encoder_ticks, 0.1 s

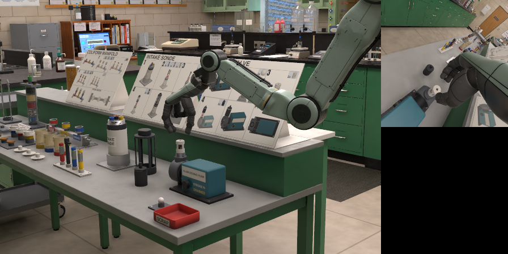R joints -7 23 98 1 -84 -2, 701 100 205, 0 0 -100, 99 15 0, 42, tips 20 25 148, 31 87 150, 8 87 150, -14 48 80. Torso joints 738. Base. Camera -403 1423 578, 61 -76 -21, -78 -62 -2
1969,2308,3162,2061,1095,2029,42,20,25,148,31,87,150,8,87,150,-14,48,80,738,0,0,2048

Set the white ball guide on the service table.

1969,2299,3149,2061,1118,2028,41,20,28,149,31,86,150,8,86,150,-14,48,80,738,0,0,2048
